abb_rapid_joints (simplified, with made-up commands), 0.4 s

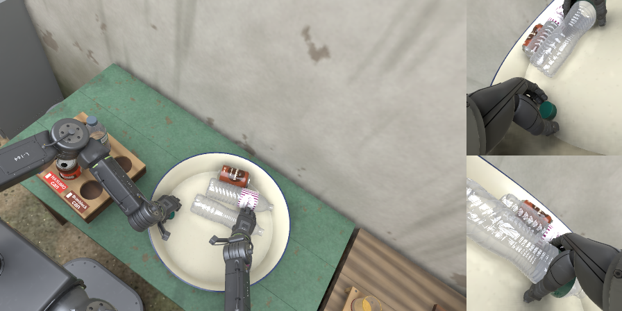R joints 41 69 -65 99 38 -23 44, 558 -327 31, 26 12 -96, 94 18 28, 81, tips 12 -9 104, 17 86 105, 3 88 105, -10 88 103, -23 86 87. L joints 79 -2 -111 95 39 -79 107, 445 -120 18, 0 0 -100, -100 7 0, 45, tips 13 -10 105, 18 -68 105, 3 -68 105, -11 -69 102, -23 -70 92. Torso joints 664. Base. Camera 141 -340 1119, 50 14 -86, 54 -82 18
T_ROB_R: MoveAbsJ [41.5,69.0,-64.9,99.2,38.0,-22.9,43.6], v10, fine, tool0;
T_ROB_R: g_MoveTo 80.6;
T_ROB_R: Set_thumb [12.5,-8.7,103.5];
T_ROB_R: Set_index [17.5,86.3,105.0];
T_ROB_R: Set_middle [3.2,87.8,105.3];
T_ROB_R: Set_ring [-10.5,88.4,102.5];
T_ROB_R: Set_little [-23.2,86.3,86.7];
T_ROB_L: MoveAbsJ [79.2,-1.5,-110.8,94.7,39.0,-78.6,106.7], v10, fine, tool0;
T_ROB_L: g_MoveTo 45.3;
T_ROB_L: Set_thumb [13.1,-10.2,104.6];
T_ROB_L: Set_index [17.6,-67.9,105.3];
T_ROB_L: Set_middle [3.2,-68.3,105.4];
T_ROB_L: Set_ring [-10.9,-69.0,101.8];
T_ROB_L: Set_little [-23.3,-69.8,91.6];
Set_torso [664.2];
Set_base [0.0,0.0,0.0];

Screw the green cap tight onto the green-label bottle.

T_ROB_R: MoveAbsJ [41.6,69.0,-64.9,99.2,38.1,-23.0,43.5], v10, fine, tool0;
T_ROB_R: g_MoveTo 69.8;
T_ROB_R: Set_thumb [12.5,-0.5,104.7];
T_ROB_R: Set_index [17.4,80.1,105.5];
T_ROB_R: Set_middle [3.2,82.4,105.4];
T_ROB_R: Set_ring [-10.5,84.4,102.5];
T_ROB_R: Set_little [-23.2,82.3,88.7];
T_ROB_L: MoveAbsJ [78.9,-1.4,-110.3,94.7,38.9,-78.9,106.3], v10, fine, tool0;
T_ROB_L: g_MoveTo 35.5;
T_ROB_L: Set_thumb [12.1,-15.2,104.6];
T_ROB_L: Set_index [17.6,-62.6,105.3];
T_ROB_L: Set_middle [3.2,-63.0,105.4];
T_ROB_L: Set_ring [-10.9,-63.7,101.8];
T_ROB_L: Set_little [-23.3,-64.5,91.7];
Set_torso [663.3];
Set_base [-0.1,-0.1,0.0];
